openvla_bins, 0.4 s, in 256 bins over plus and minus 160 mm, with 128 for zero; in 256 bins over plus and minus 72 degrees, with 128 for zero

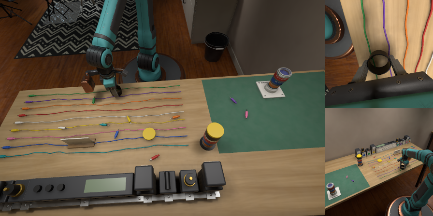R -251 -95 837, 5 52 85, 17 84 -52, 58. Base. Camera 1432, -5 -52 -85

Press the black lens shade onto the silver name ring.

130 123 121 128 128 128 116 128 128 128
